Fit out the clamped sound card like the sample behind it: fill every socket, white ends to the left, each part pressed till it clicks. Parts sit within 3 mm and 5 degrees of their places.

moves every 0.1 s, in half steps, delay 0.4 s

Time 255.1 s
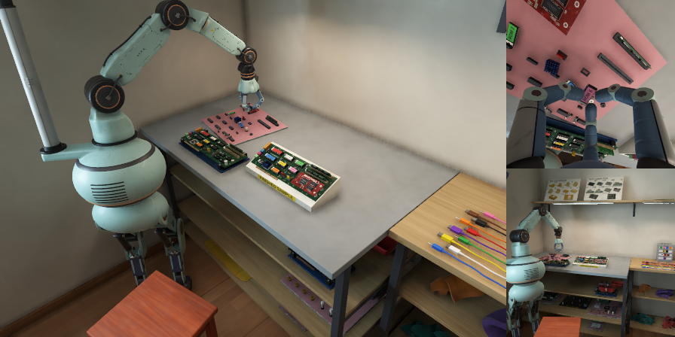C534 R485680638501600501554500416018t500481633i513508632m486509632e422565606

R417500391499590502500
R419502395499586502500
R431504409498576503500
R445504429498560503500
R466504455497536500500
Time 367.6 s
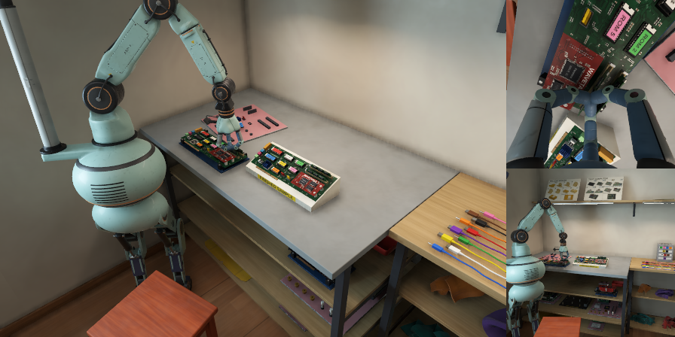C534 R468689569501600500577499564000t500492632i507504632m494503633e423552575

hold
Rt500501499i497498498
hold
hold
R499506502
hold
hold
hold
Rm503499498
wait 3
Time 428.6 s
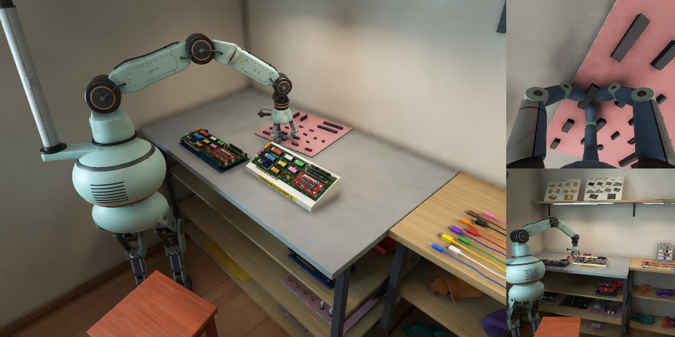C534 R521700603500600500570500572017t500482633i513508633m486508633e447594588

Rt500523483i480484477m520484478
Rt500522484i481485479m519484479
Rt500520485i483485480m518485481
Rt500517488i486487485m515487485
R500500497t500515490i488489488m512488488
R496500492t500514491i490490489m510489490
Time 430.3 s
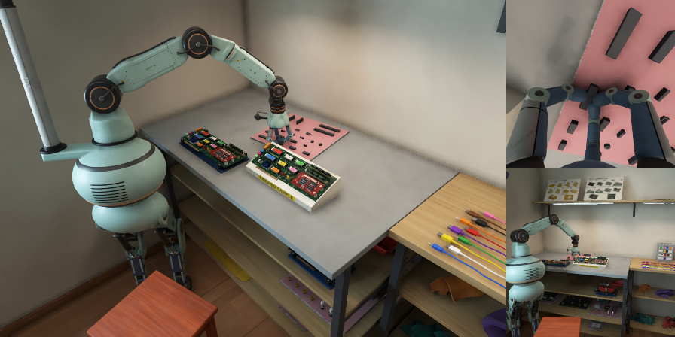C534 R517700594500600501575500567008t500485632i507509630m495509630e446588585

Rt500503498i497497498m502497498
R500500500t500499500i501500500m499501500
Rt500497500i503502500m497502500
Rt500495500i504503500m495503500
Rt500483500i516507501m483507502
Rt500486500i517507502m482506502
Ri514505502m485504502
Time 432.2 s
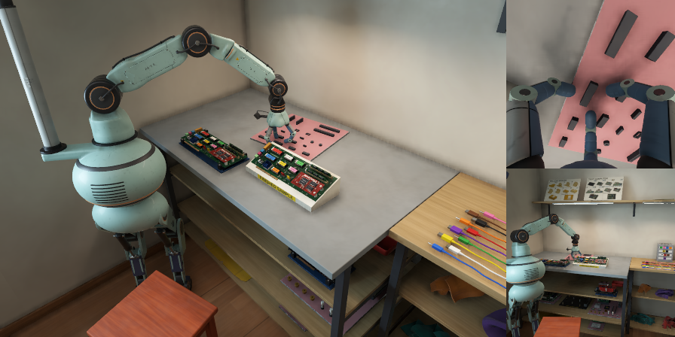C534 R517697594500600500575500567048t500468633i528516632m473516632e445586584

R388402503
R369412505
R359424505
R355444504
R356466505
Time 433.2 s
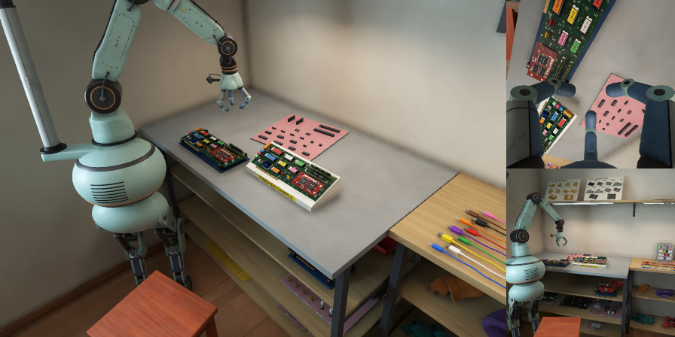C534 R468656596501600501575499567048t500468633i528516632m473516632e401539583

R472502501
R490502500
R497500500
hold
hold
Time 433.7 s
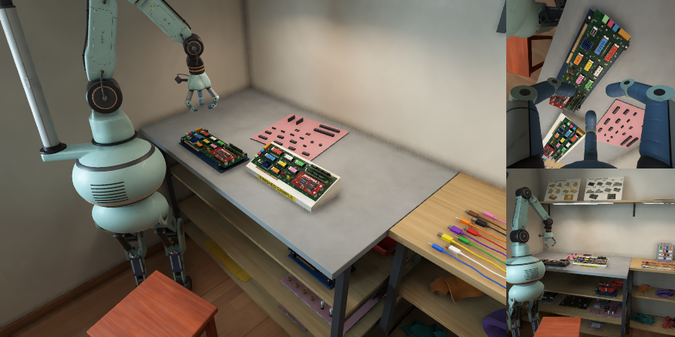C534 R440655597501600500575499566048t500468633i528516632m473516632e380531580

R500500500
hold
hold
hold
hold
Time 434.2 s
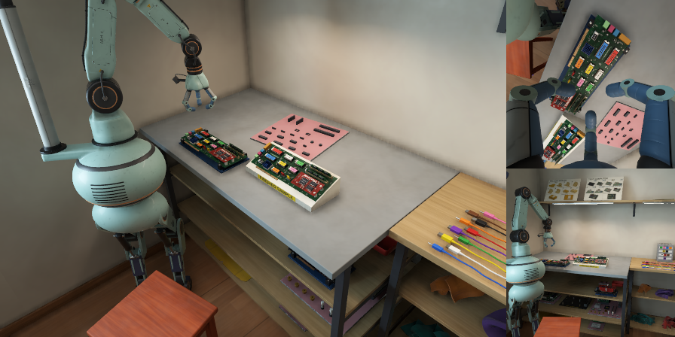C534 R439655597500600500575500566048t500468633i528516632m473516632e380531580

hold
hold
hold
hold
hold
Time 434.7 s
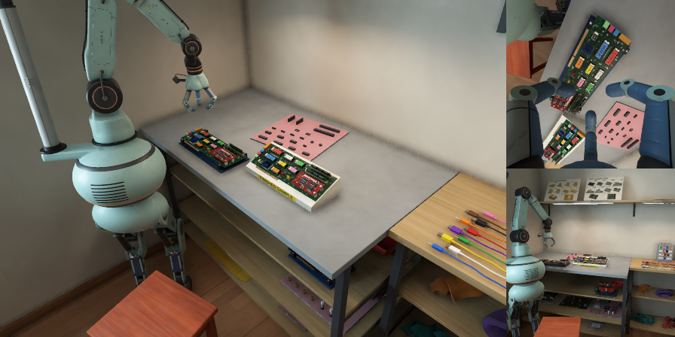C534 R439655597500600500575500566048t500468633i528516632m473516632e380531580

done
